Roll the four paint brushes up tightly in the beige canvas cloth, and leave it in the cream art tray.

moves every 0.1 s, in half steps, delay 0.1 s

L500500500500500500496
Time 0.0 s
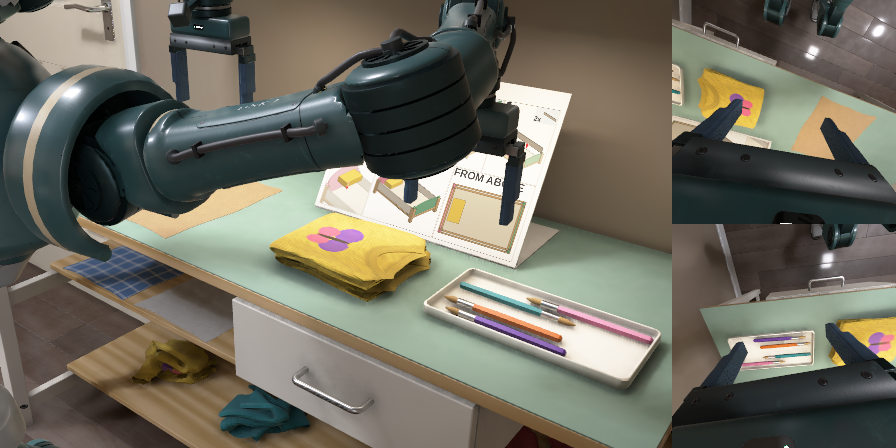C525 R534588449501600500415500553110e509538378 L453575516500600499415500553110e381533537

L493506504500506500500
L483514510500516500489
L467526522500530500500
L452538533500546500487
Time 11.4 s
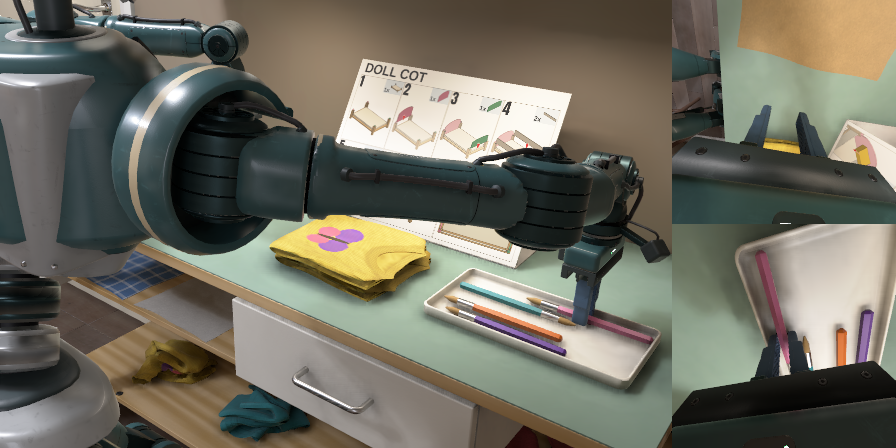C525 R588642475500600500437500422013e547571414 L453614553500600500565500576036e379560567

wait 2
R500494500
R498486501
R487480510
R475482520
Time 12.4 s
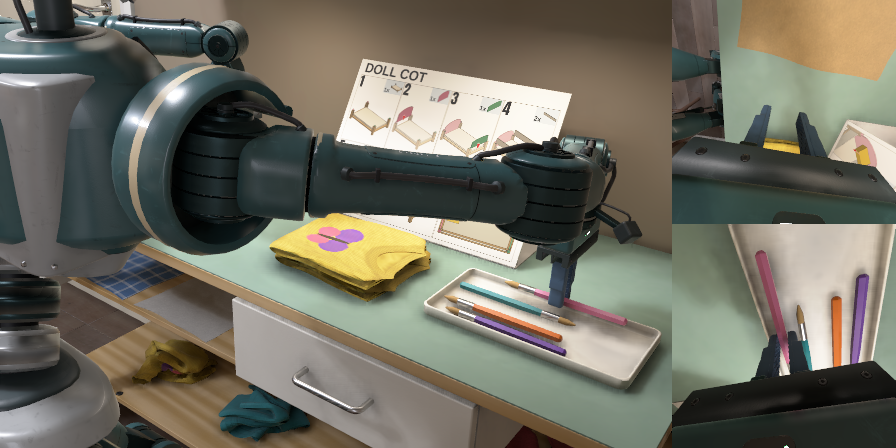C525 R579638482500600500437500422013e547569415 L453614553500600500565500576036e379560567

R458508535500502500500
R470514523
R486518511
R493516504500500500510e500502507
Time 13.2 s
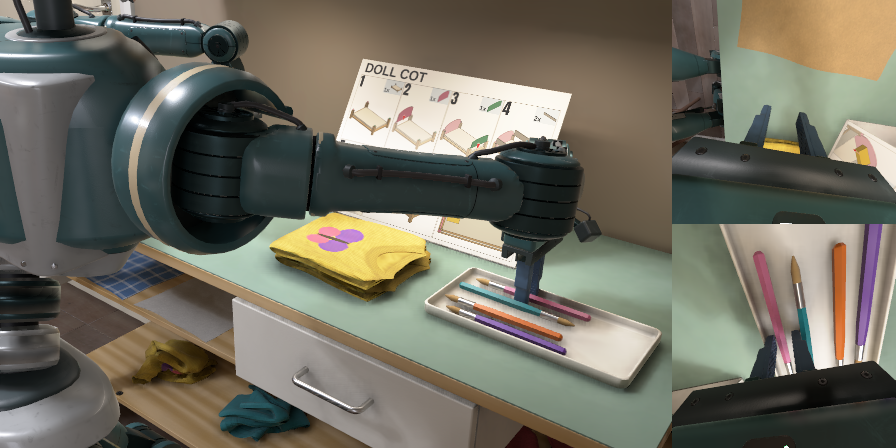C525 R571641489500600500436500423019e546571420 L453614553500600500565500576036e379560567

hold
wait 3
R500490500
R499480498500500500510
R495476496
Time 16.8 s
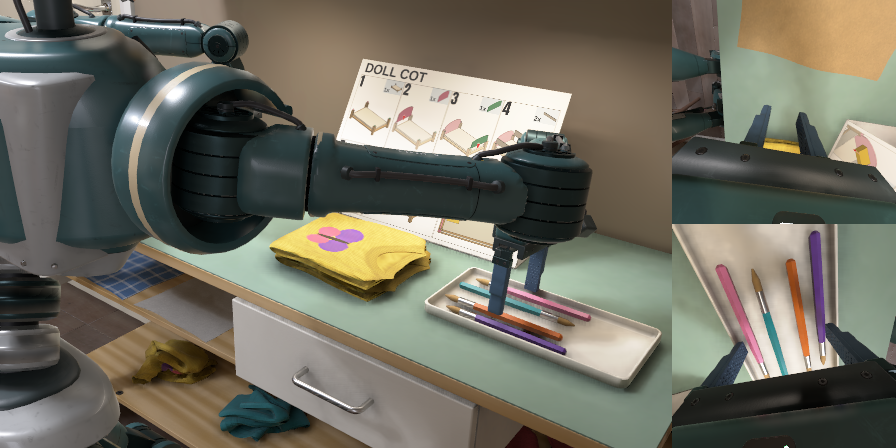C525 R564638481492599491437488424109e547569415 L453614553500600500565500576036e379560567

R499512498e501494502
R498506497500502500500e500502496
R496504493e499502491
R495502491
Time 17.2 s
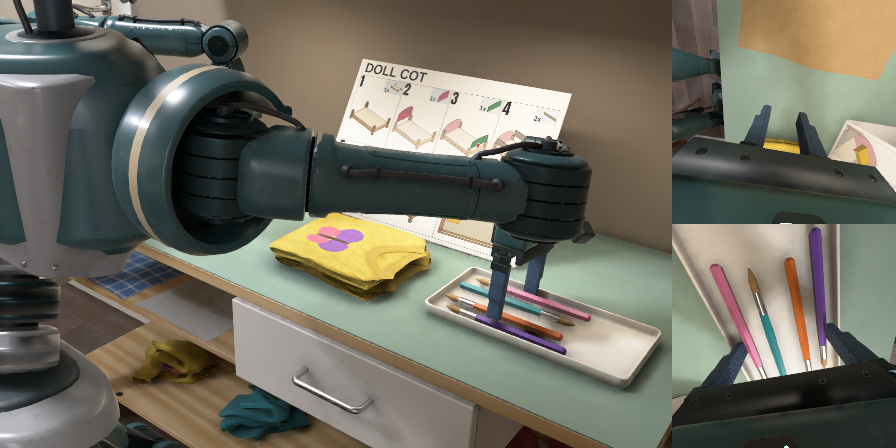C525 R563640481492599491436488424109e547569416 L453614553500600500565500576036e379560567

R493500492
R494502494503498498500
R495506496507500496500
R499508498509500492500
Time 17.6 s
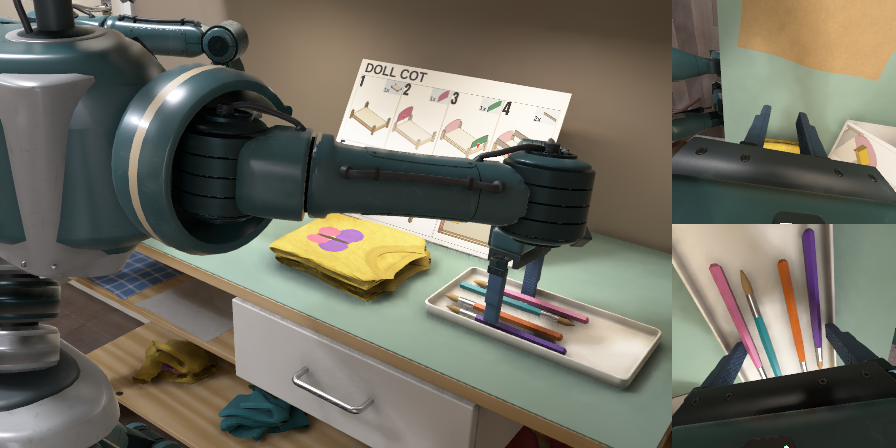C525 R562640479493600493436490424109e547569412 L453614553500600500565500576036e379560567

R500508500511500491500
R500506500509500492500
R500504500507500496500
R500502500503500498500
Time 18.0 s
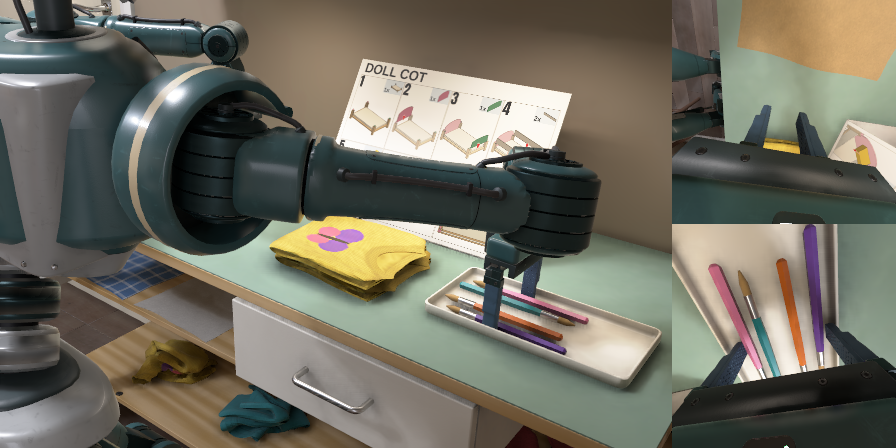C525 R562642479499600499436498423109e546569409 L453614553500600500565500576036e379560567

hold
hold
R498500501500500500460
R497500502500500500460
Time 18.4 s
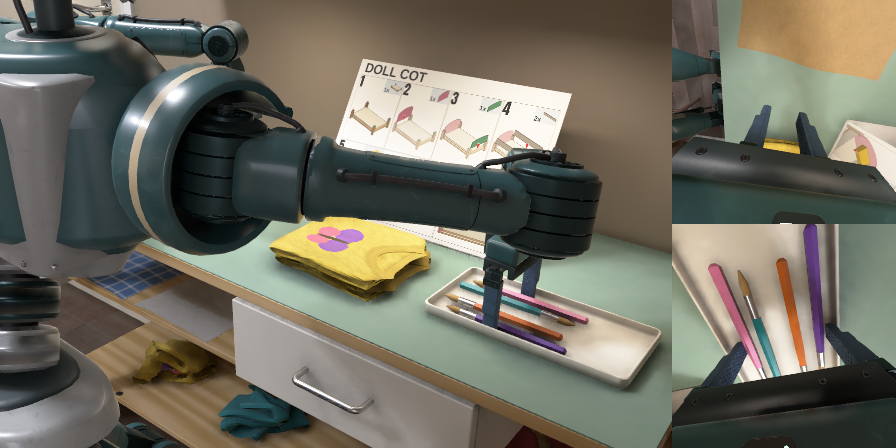C525 R562642479499600500436500423109e546570408 L453614553500600500565500576036e379560567

R497500502500500500460
R498500501500500500460
R500500500500500500460
R500500500500500500460
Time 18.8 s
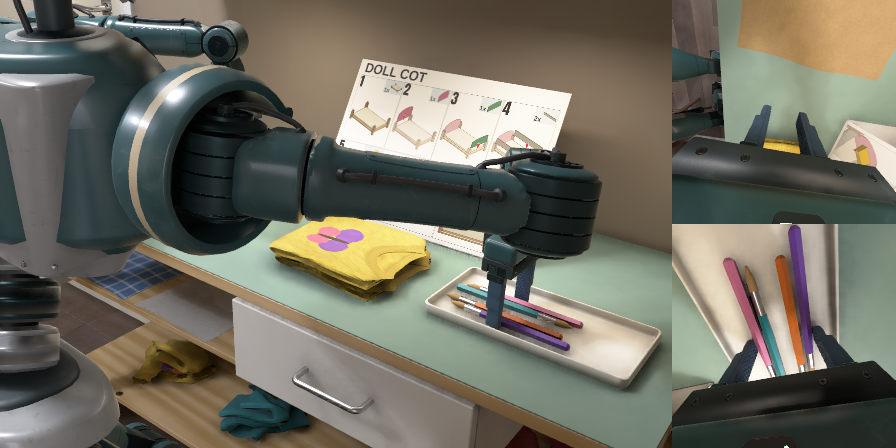C525 R562642479499600500436500423073e546570408 L453614553500600500565500576036e379560567

R500500500500500500461
hold
hold
hold
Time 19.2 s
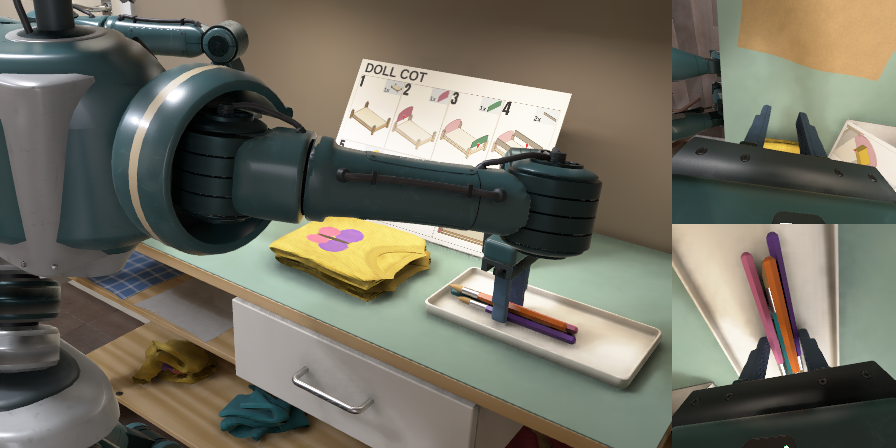C525 R562642479499600500436500423039e546570408 L453614553500600500565500576036e379560567

hold
hold
hold
hold
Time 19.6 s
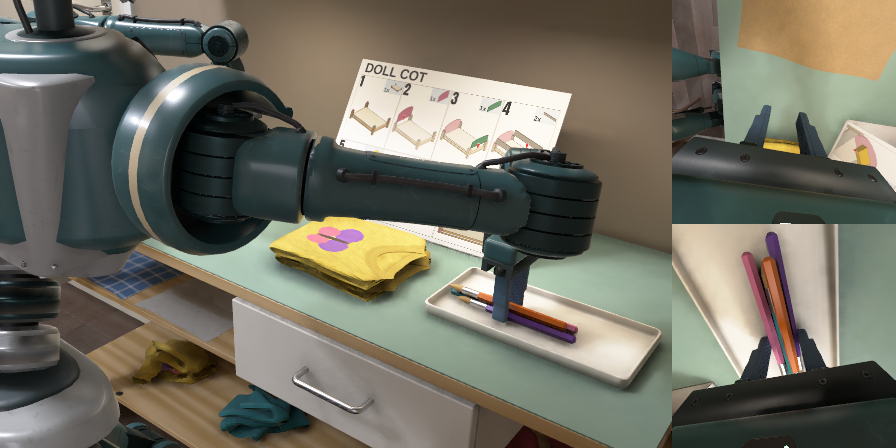C525 R562642479499600500436500423038e546570408 L453614553500600500565500576036e379560567

hold
hold
hold
hold
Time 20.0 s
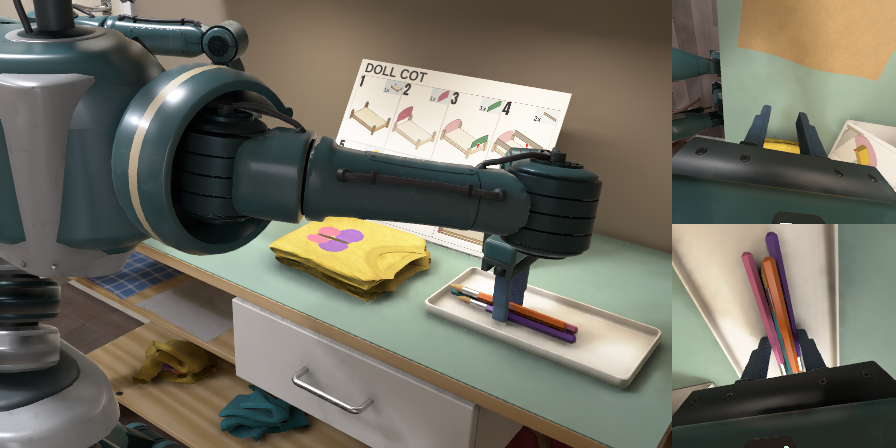C525 R562642479499600500436500423038e546570408 L453614553500600500565500576036e379560567

hold
hold
hold
hold
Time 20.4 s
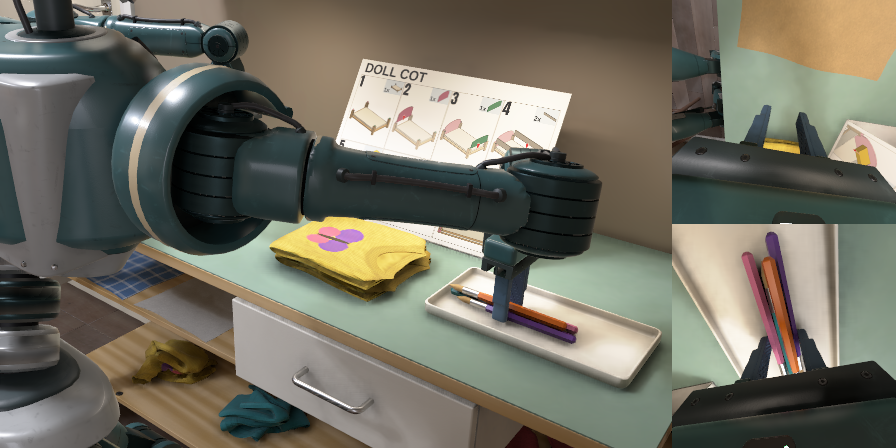C525 R562642479499600500436500423038e546570408 L453614553500600500565500576036e379560567

hold
hold
hold
hold
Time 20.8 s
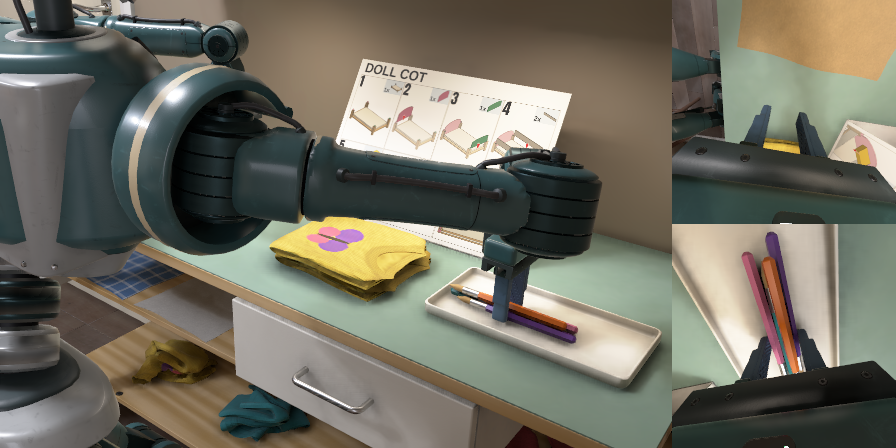C525 R562642479499600500436500423038e546570408 L453614553500600500565500576036e379560567

hold
hold
hold
hold
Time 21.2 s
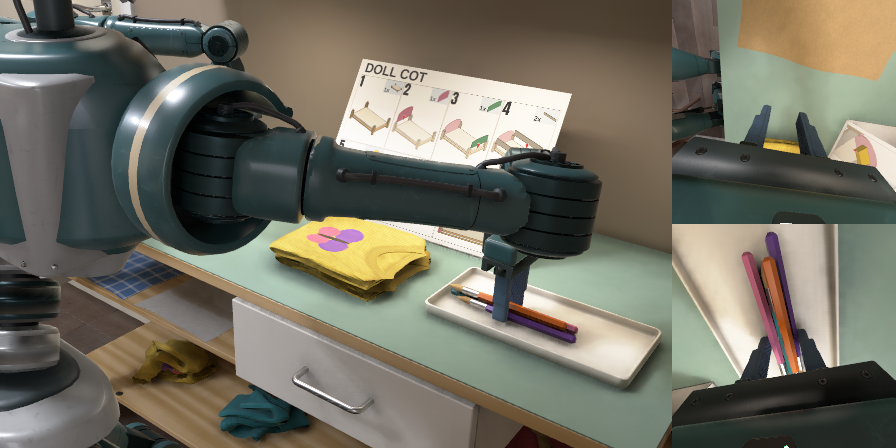C525 R562642479499600500436500423038e546570408 L453614553500600500565500576036e379560567

hold
hold
hold
hold
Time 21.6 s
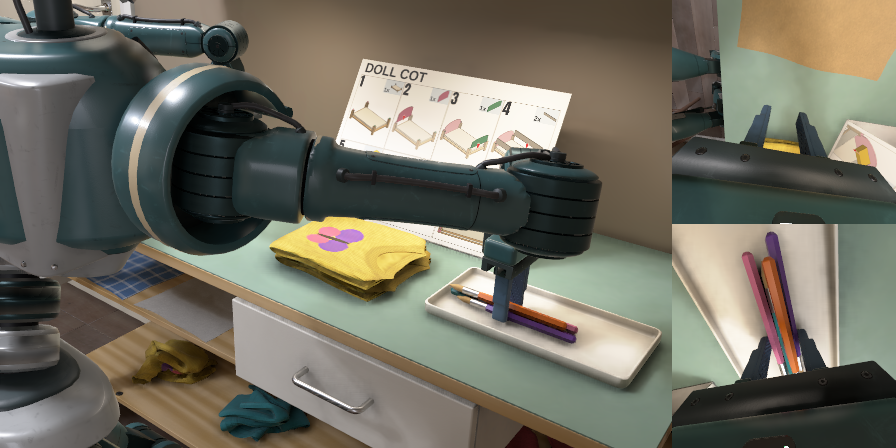C525 R562642479499600500436500423038e546570408 L453614553500600500565500576036e379560567

hold
hold
hold
hold
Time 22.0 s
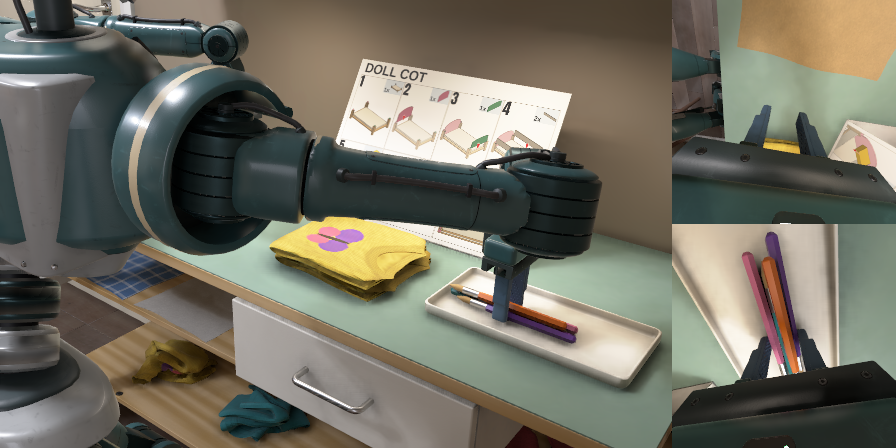C525 R562642479499600500436500423038e546570408 L453614553500600500565500576036e379560567

hold
hold
hold
hold
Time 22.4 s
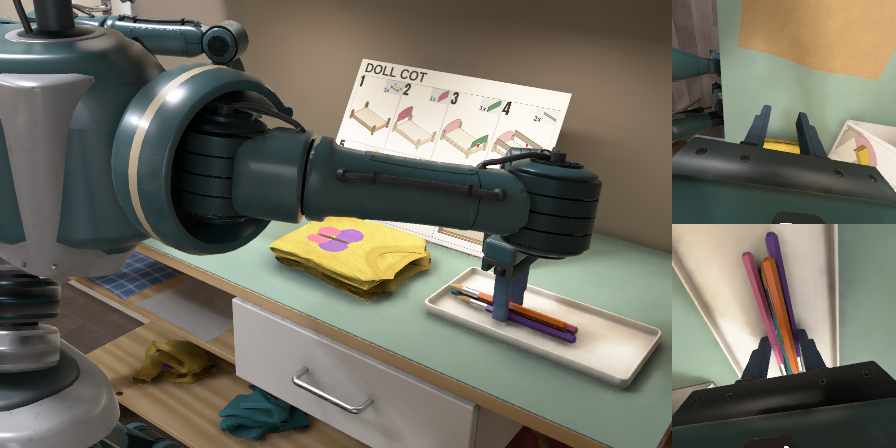C525 R562642479499600500436500423038e546570408 L453614553500600500565500576036e379560567

R500496500
R500488500
R500472500
R500456500
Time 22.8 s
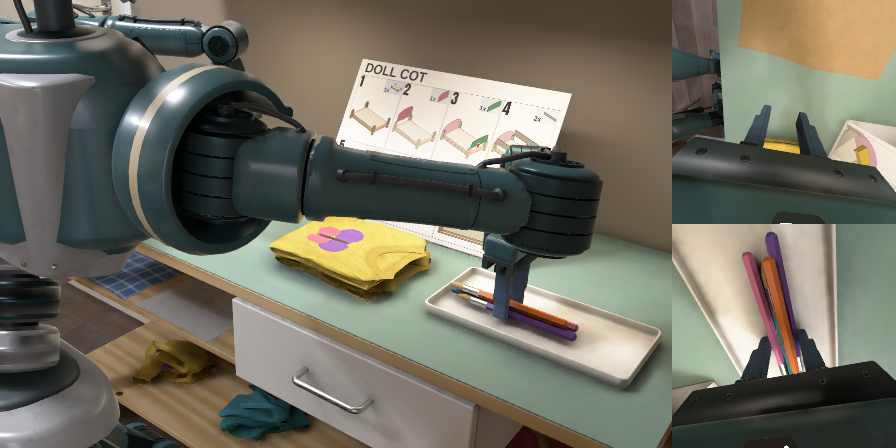C525 R562640479499600500436499423038e546569408 L453614553500600500565500576036e379560567

R499442503
R494438506
R482446513
R466458525
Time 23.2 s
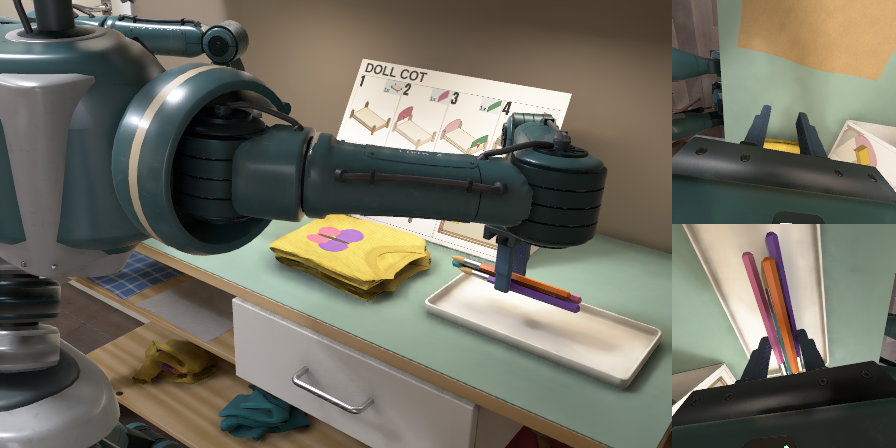C525 R561628480499600500435500424038e547566407 L453614553500600500565500576036e379560567

R443474541e503486536
R426490552
R417496557500498500500
R414498559
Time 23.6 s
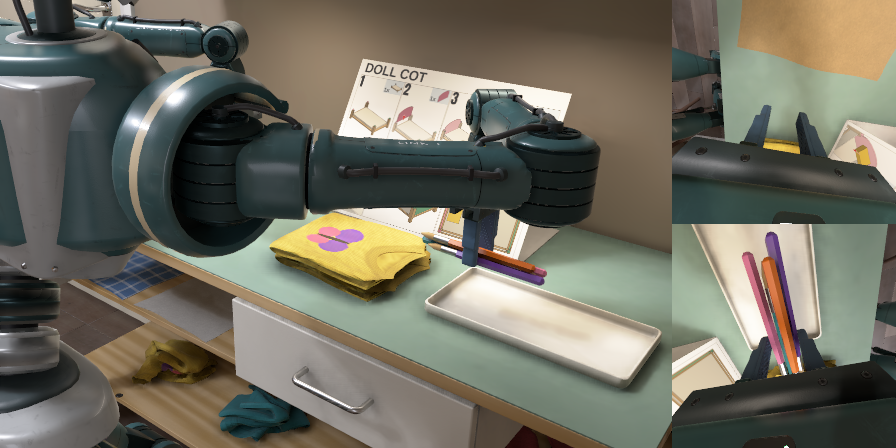C525 R548624489500600500436500423038e547564413 L453614553500600500565500576036e379560567

R415500561
R415500561
R415498561e485494577
R415498561500498500500
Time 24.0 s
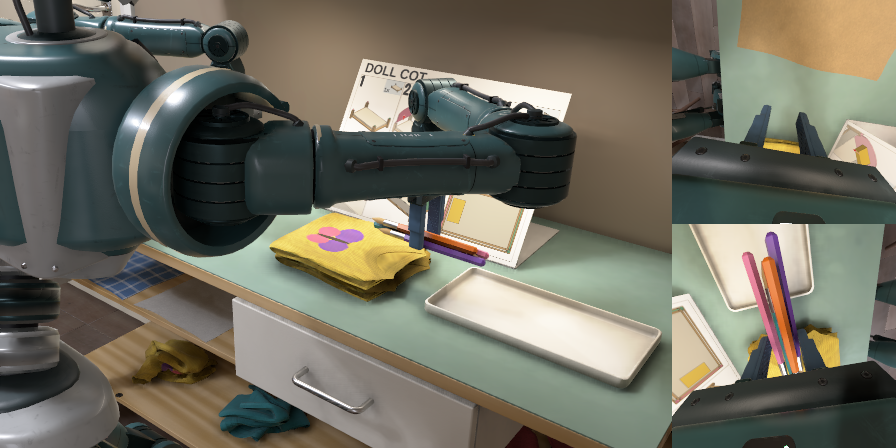C525 R530624502500600500436500423038e546565427 L453614553500600500565500576036e379560567

R415498561
R414498559
R415498561
R415498561
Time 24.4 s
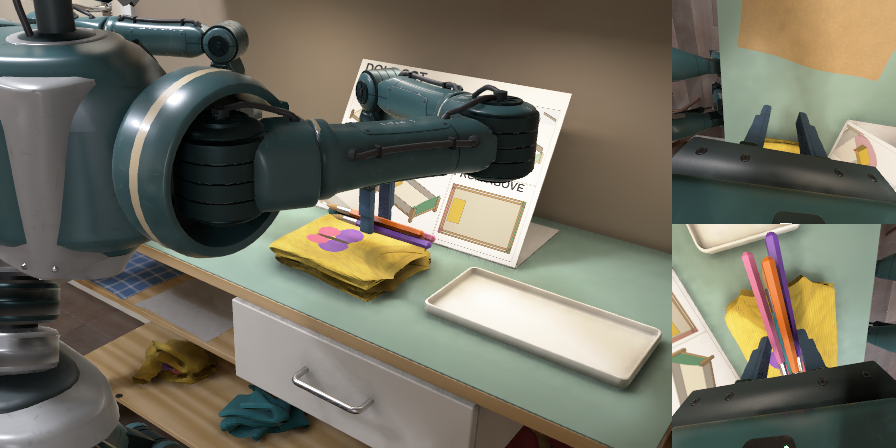C525 R513623515500600500437500422038e541564444 L453614553500600500565500576036e379560567

R420500557
R428500551500498500500e457498564
R446500538e465496547
R464500526e475498532
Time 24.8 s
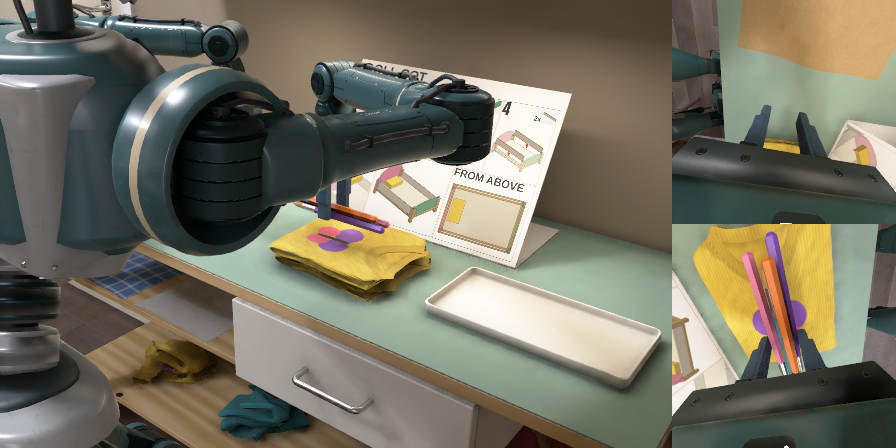C525 R496623527499600499438499422038e532565460 L453614553500600500565500576036e379560567

R484500512e489498513
Re496500505
R500498500
hold
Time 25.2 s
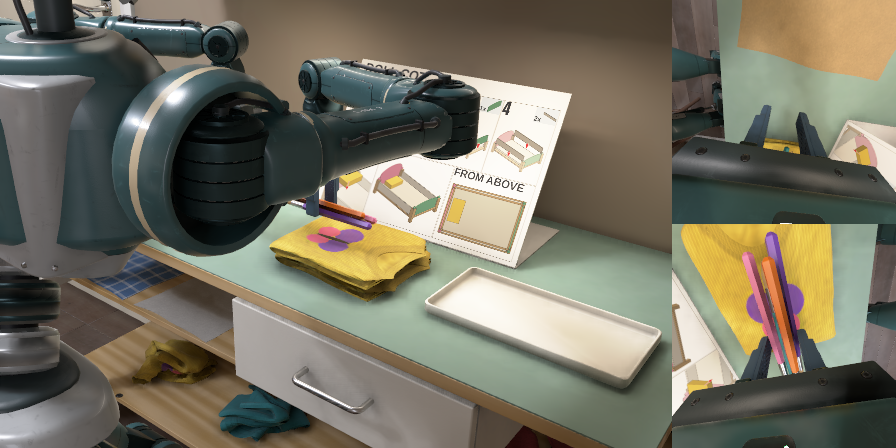C525 R493623530499600500437500422037e529564464 L453613553500600500565500576036e379559567

hold
R500500500 B500502500
B500505500
B500508500
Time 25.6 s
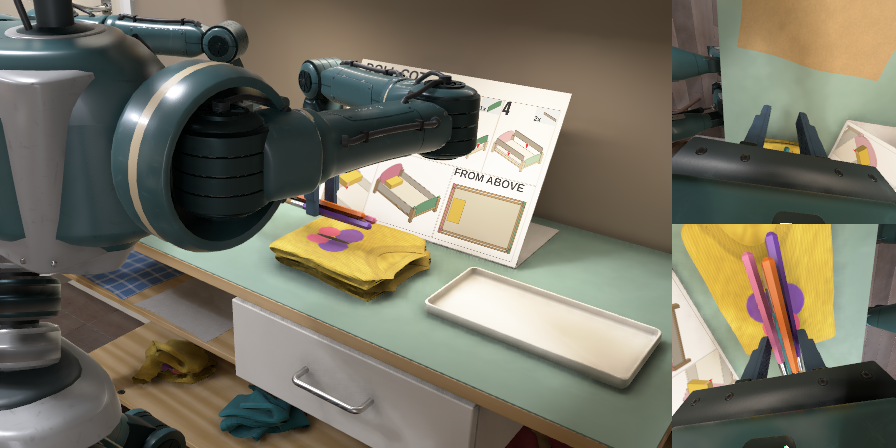C525 R493623530499600500438499422037e529565464 L453614553500600500565500576036e379559567

B499512500
B499516500
B499519500
B499522500
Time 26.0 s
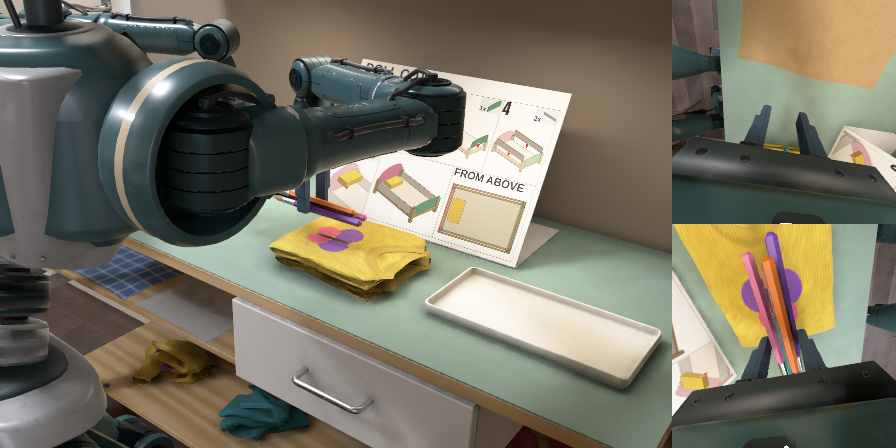C525 R489623533499600500438499422037e525565467 L449614557500600500565500576036e375559570

B499525500
B499527501
B499530501
B498532500
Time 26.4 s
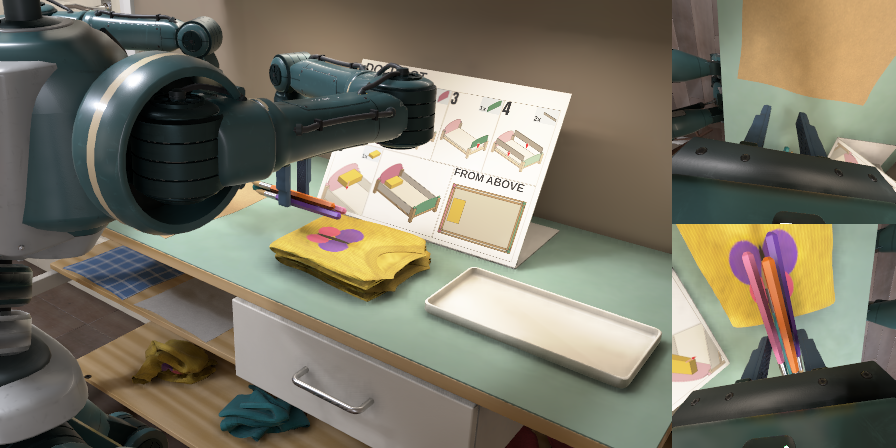C525 R480623540499600500438499422037e517565473 L440614564500600500565500576036e367559576

B498535500
B498536500
B499537500
B498539500
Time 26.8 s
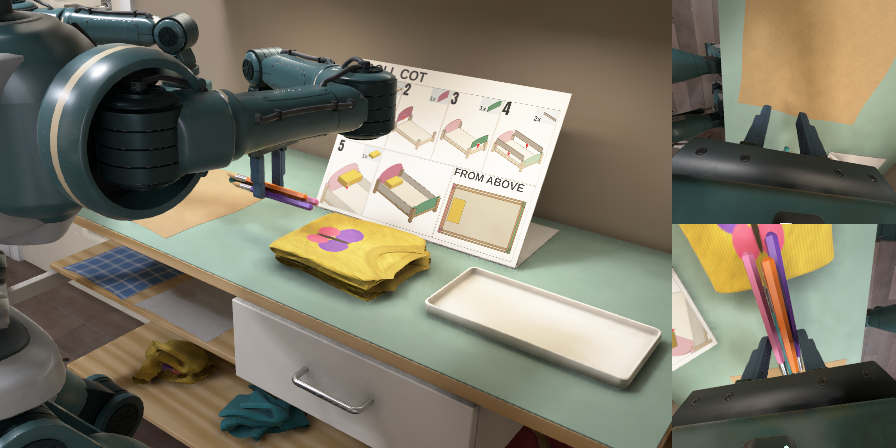C525 R468623549499600500438499422037e506565482 L428614573500600500565500576036e356559585

B498540501
B498540501
B498540501
B498540500
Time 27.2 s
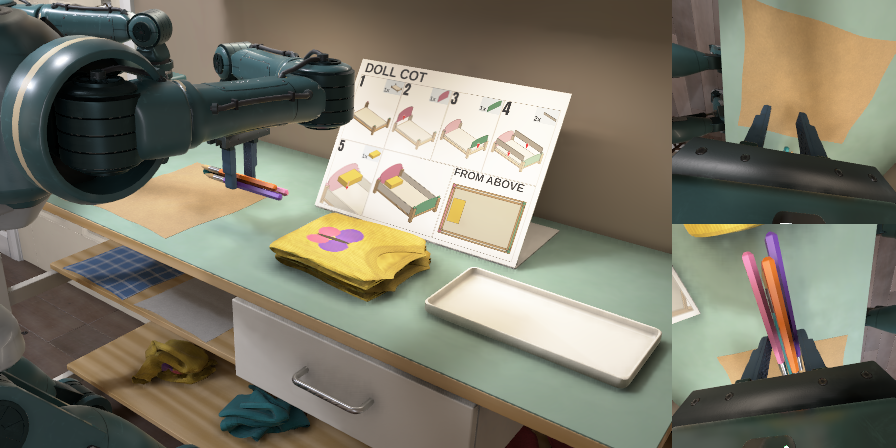C525 R455623560499600500438499422037e493565493 L415614583500600500565500576036e342559595

B498540500
B499539500
B499538500
B498537500
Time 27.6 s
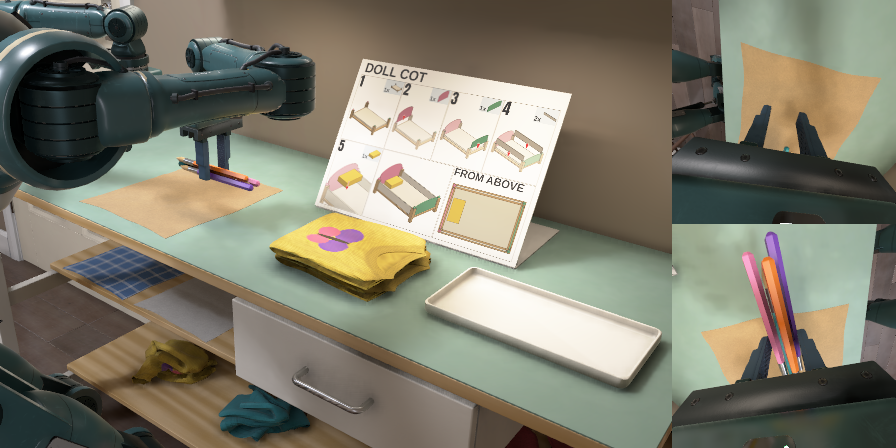C525 R442623570500600500438499422037e479565503 L402614594500600500565500576036e329559605

B498535501
B498533501
B499531500
B499528500
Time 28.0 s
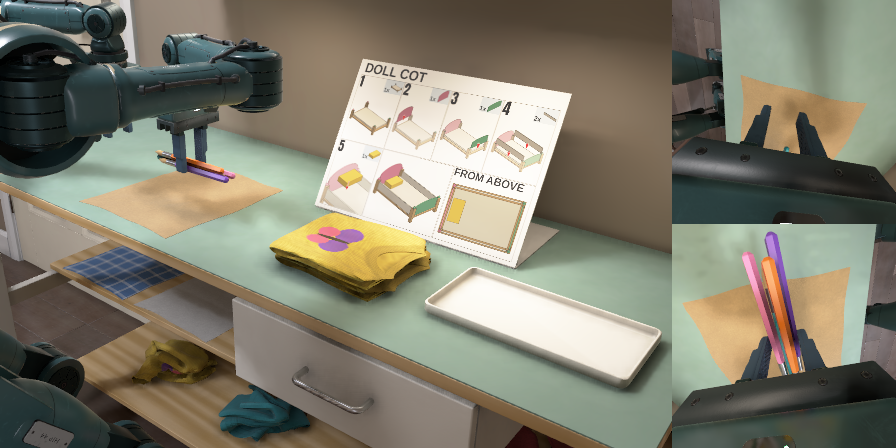C525 R430623579500600500438499422037e468565513 L390614603500600500565500576036e317559615

B499525500
B499523500
B499520500
B499517500
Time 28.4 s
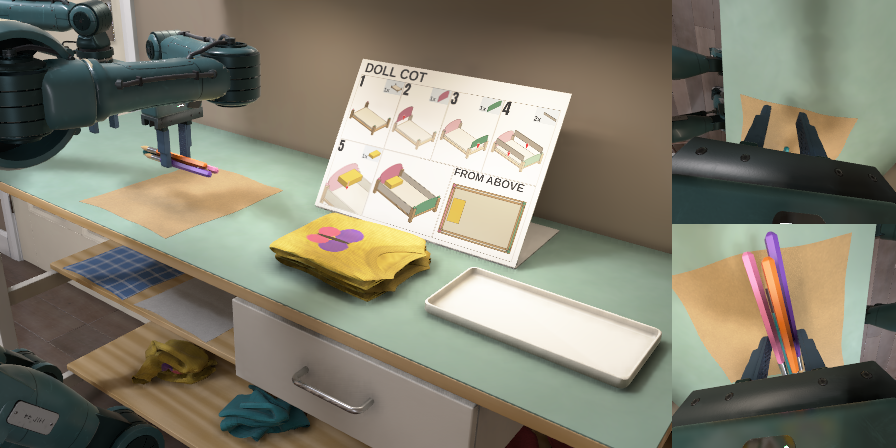C525 R421623586500600500438499422037e457565521 L381614610500600500565500576036e307559623

B499513500
B499510500
B500506501
hold
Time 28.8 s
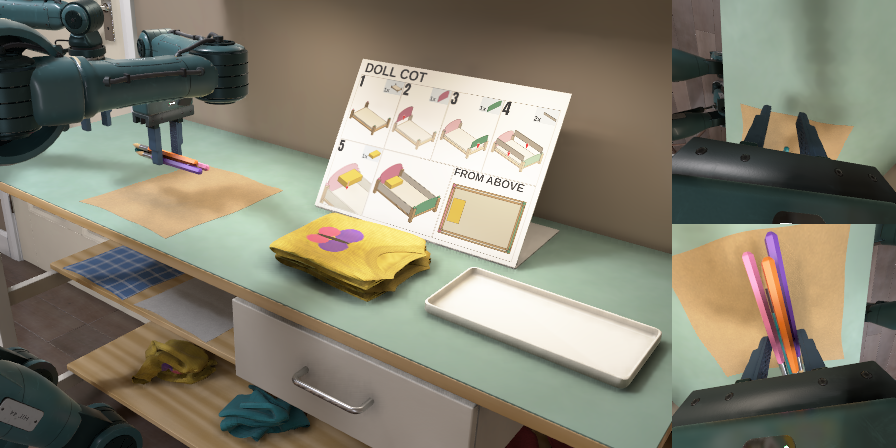C525 R418623589500600500438499422037e454565523 L378614612500600500565500576036e304559625

hold
hold
hold
hold
R503512501
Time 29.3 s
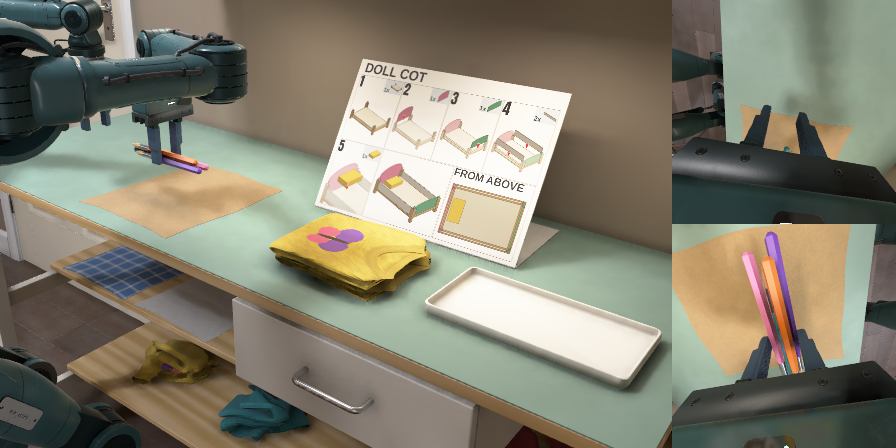C525 R418623589499600500438499421037e454565524 L377614613500600500565500576036e303559625

R504528500500502500500
R507548500500504500500
R510558501502506499500
R510560501
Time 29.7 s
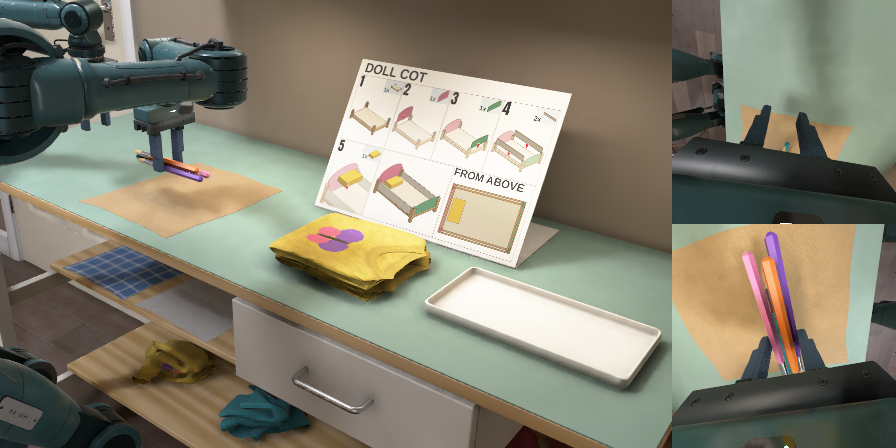C525 R418629589500600500437499422037e454568523 L377614613500600500565500576036e303559625

R510556501500504500500
R505540501500502500500
R501524502
R500512500
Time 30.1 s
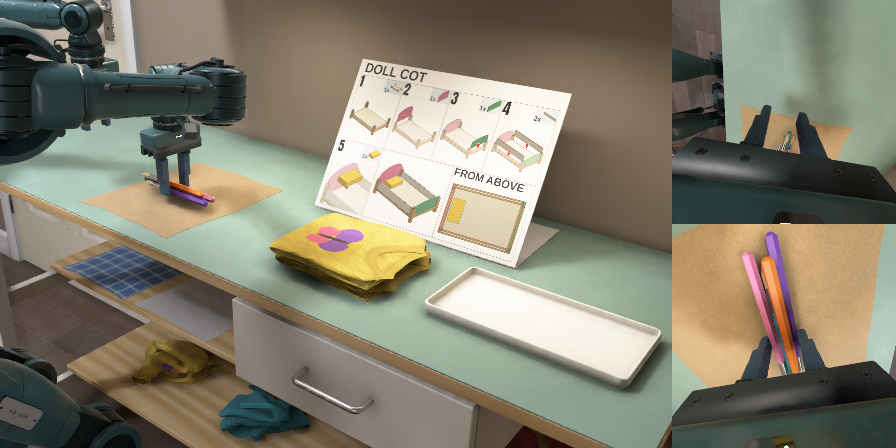C525 R420640589500600500435500424037e453574523 L378614613500600500565500576036e303559625

R500504500
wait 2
R500500500
R500504500
R500508500
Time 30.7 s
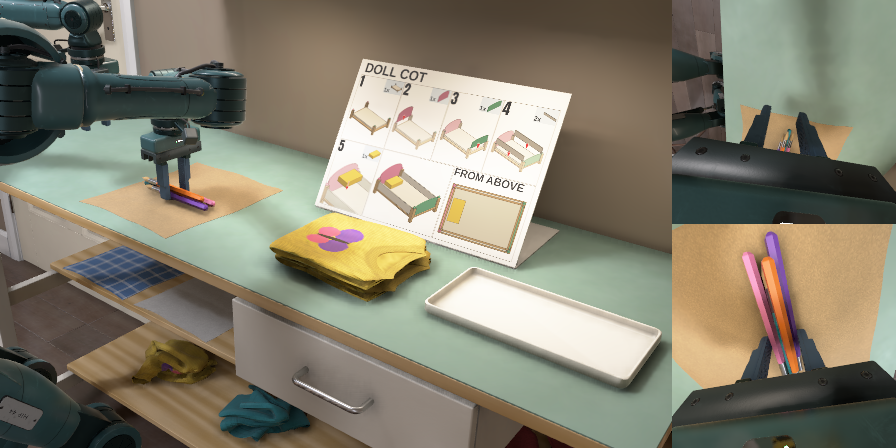C525 R420641590500600500435500424037e453575523 L377614613500600500565500576036e303559625

R500510500
R500510500
R499500498
hold
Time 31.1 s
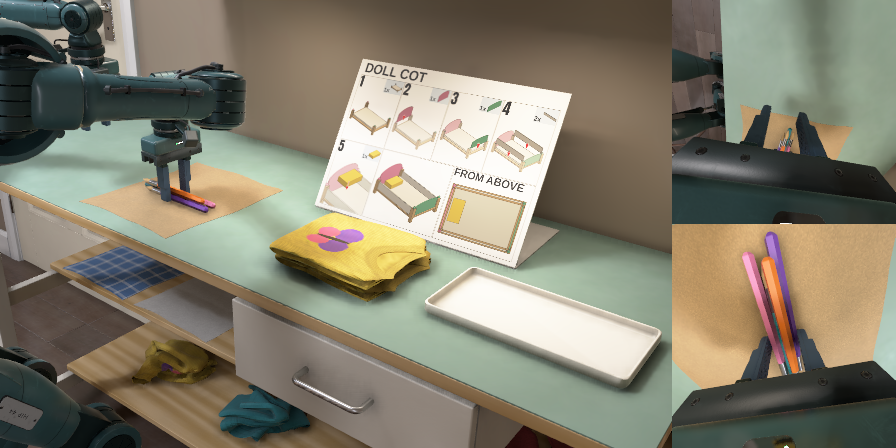C525 R421643590500600501435501424037e453575523 L377614613500600500565500576036e303559626

hold
hold
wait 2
R502500499
R502498499500500500510
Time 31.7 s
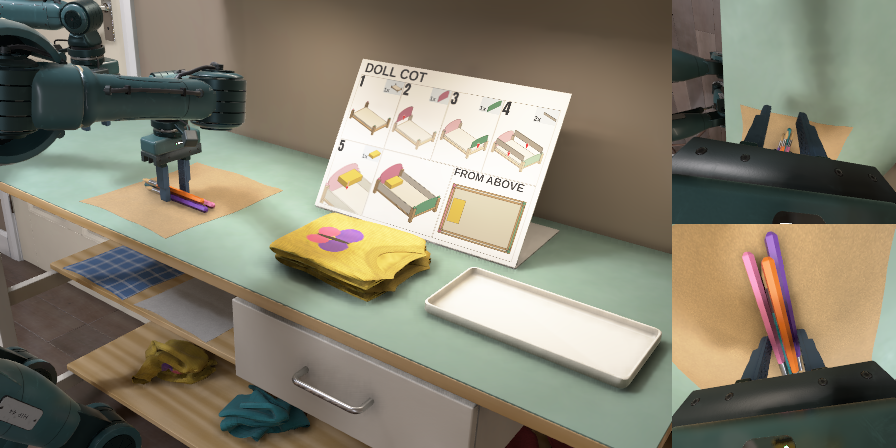C525 R420642590500600500435500424037e453575523 L377614613500600500565500576036e303559625

R501494497500500500507
R500488500499500498507
R500476500
R501464497500500500497 L501502495
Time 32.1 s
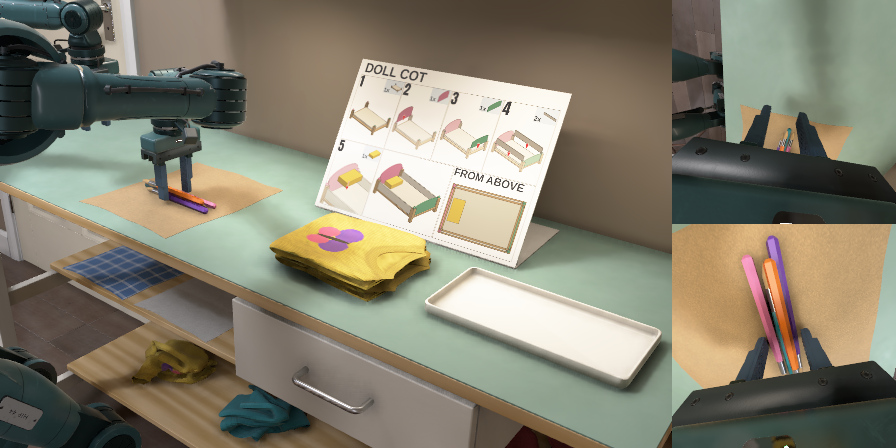C525 R421641589500600500435500424046e453575523 L377614613500600500565500576036e303559625

R500464477 L506514475
R498472454498500501493 L514530450
R496484428 L522548417
R494492408500500500500 L530560395
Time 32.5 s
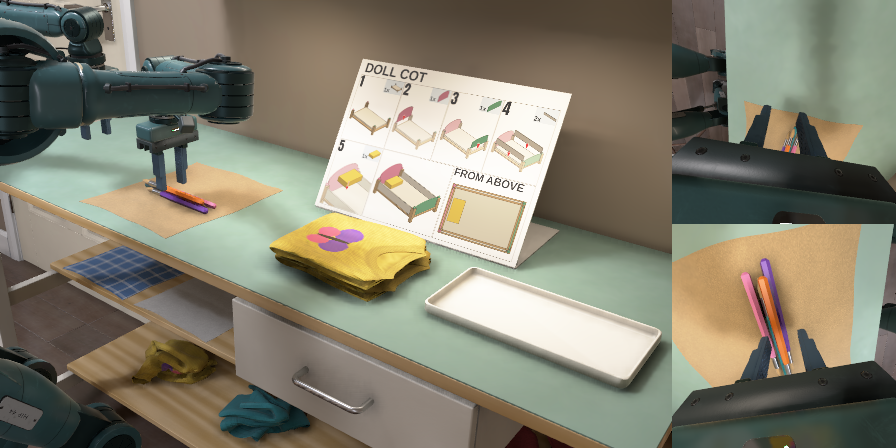C525 R420634583500600500435500424038e456572519 L379618605500600500565500576036e306561626

R490506398502500499500 L536566394501500497500
R488514400503500498500e535500437 L539568406502500496500e577534489
R489524416 L534568428502500496500
R492528437501500497497 L527560451502500496500
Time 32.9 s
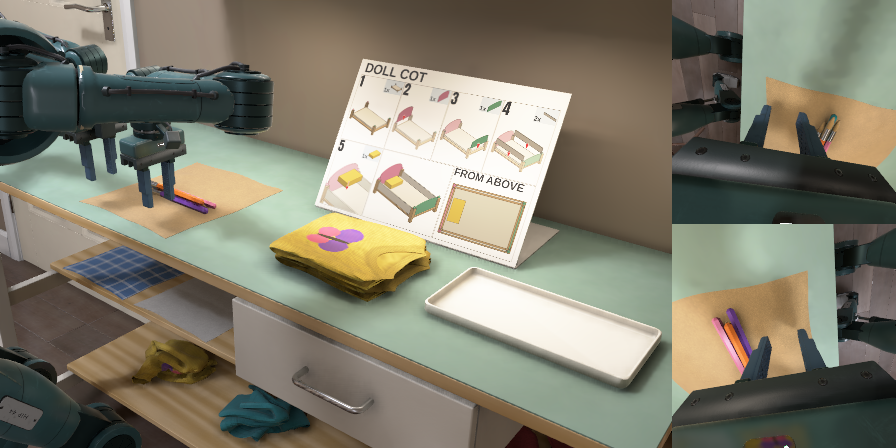C525 R418635563501600502435503424038e464571506 L387632584501600502565498576036e321568624

R494530464499500498497 L515546475
R496524486500500500500 L506528491
R499514498 L502514499
hold
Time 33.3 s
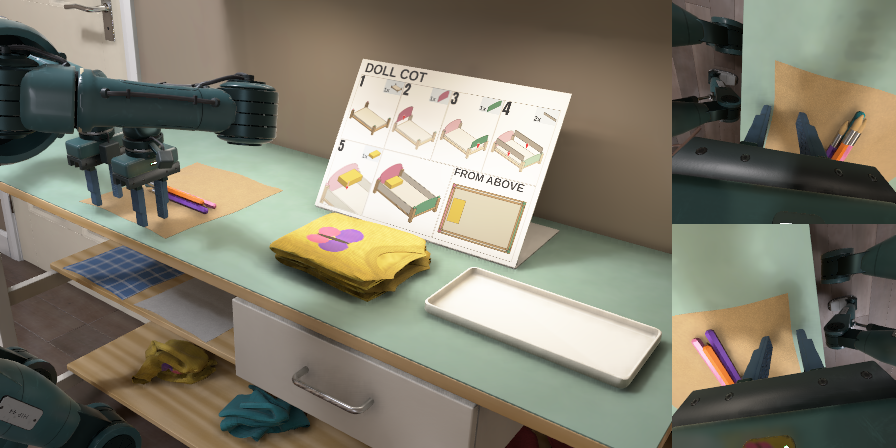C525 R417641556502600502435503424035e466574501 L389641580502600503565496576036e328574622

hold
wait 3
R501500502 L497502499
R502502503 L497504499498502501500
R502504503 L497504499
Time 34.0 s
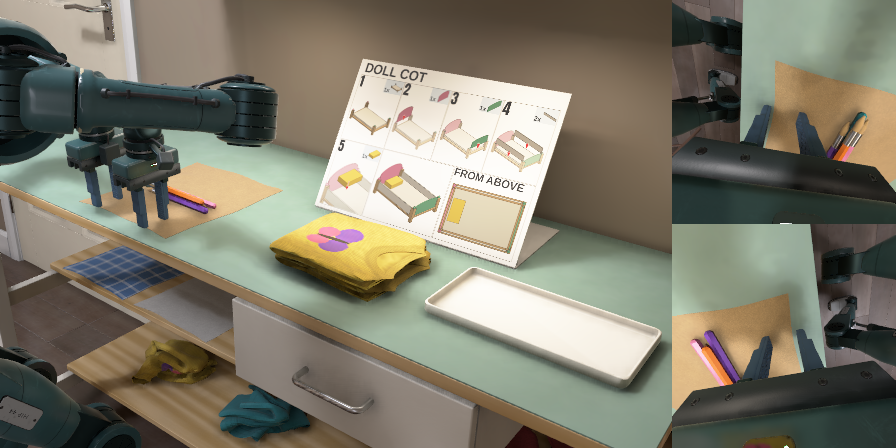C525 R417641556502600502435503424035e466574501 L389641579502600502565497576036e327574622

R500506500 L499504498
R500506500 L499506498
R500506500 L500506500
R500506500 L501506502
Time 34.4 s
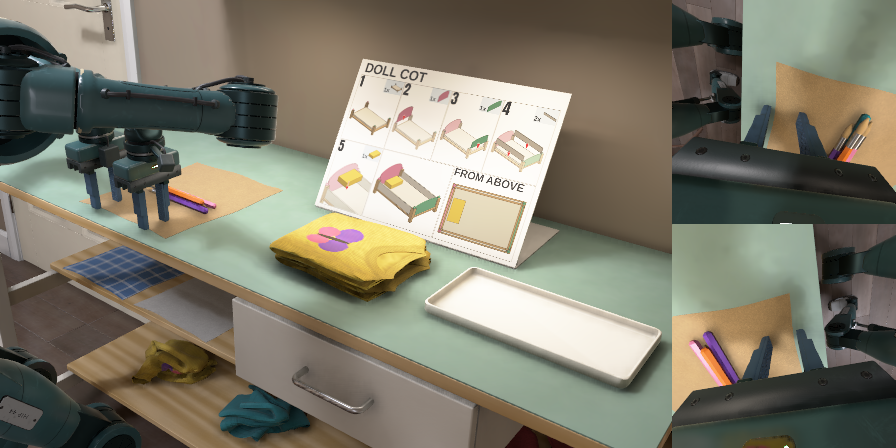C525 R417642557502600502435503424035e466575501 L389642579502600502565497576036e327575622

R500506500 L500506500
L500506500
R500504500 L500504500
R500504500 L500506500
